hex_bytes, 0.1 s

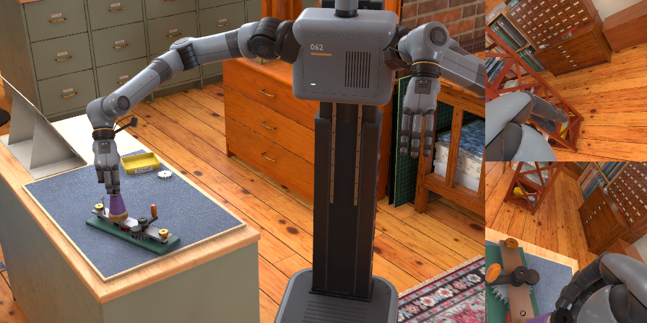R -397 940 1712, 0 100 1, 13 1 -99, 16, tips 16 31 123, 25 65 125, 6 63 124, -14 43 56. L 353 650 1366, 1 100 0, 27 0 96, 96, tips 17 13 122, 29 -106 123, 6 -107 125, -18 -107 121. Base. Camera 1094, -1 45 89, 100 3 0

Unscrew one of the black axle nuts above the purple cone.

80080180A7FE8006A8FCE8008008008008008008008008008008008008078017FC800800800000800800800800800800800800800800800800800800800
